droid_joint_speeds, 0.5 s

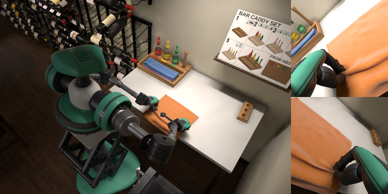R joints 46 109 -76 127 38 -24 64, 366 -423 17, 1 1 -100, 100 -9 1, 0, tips 15 35 125, 24 49 125, 7 51 125, -10 41 57, -22 42 51. L joints 64 -7 -88 91 19 -95 88, 385 -192 17, 0 1 -100, -100 7 0, 0, tips 15 -35 125, 24 -50 126, 6 -51 125, -10 -42 56, -22 -41 51. Torso joints 237. Base. Camera -304 -698 1169, 49 41 -77, 63 -77 -1

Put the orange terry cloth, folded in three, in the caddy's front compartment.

[-0.04, 0.05, 0.12, 0.03, 0.17, -0.02, -0.11, 1.00, 0.000, 0.000, 0.000, 0.000, 0.000, 0.000, 0.000, 0.000, 0.000, 0.001, 0.005, -0.003, 0.000, 0.000, 0.000, 0.03, 0.00, 0.06, 0.03, 0.02, -0.05, -0.02, 1.00, 0.000, 0.000, 0.000, 0.000, 0.000, 0.000, 0.000, 0.000, 0.000, 0.000, 0.000, 0.000, 0.000, 0.000, 0.000, 0.000, 0.000, 0.000, 0.000]
